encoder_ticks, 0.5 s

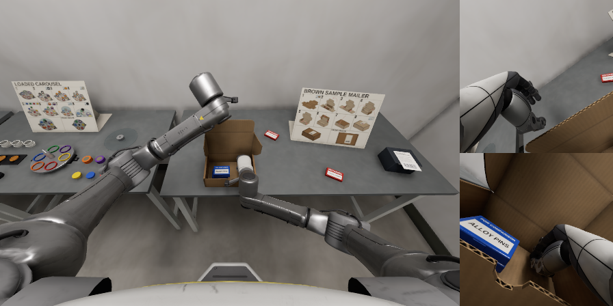R joints 26 23 -66 87 -31 -61 89, 631 -54 16, 42 1 -91, 91 0 42, 0, tips 19 49 131, 25 63 136, 7 62 135, -11 63 132. L joints 51 22 -43 102 13 -93 57, 718 55 295, 17 0 -98, -98 0 -17, 38, tips 14 -24 134, 25 -78 136, 6 -78 135, -11 -79 131. Torso joints 828. Base. Head 0 50. Camera 130 0 722, 64 0 -77, 0 -100 0
2342,2307,1302,3038,1692,1358,3063,0,19,49,131,25,63,136,7,62,135,-11,63,132,2629,2294,1561,3209,2200,991,2702,38,14,-24,134,25,-78,136,6,-78,135,-11,-79,131,828,0,0,2048,2048,2616

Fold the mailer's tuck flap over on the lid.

2340,2305,1298,3024,1693,1363,3066,40,10,6,136,24,62,135,7,62,135,-11,63,132,2624,2276,1547,3231,2177,967,2719,38,14,-23,134,25,-78,136,6,-78,135,-11,-79,131,827,0,0,2048,2048,2616
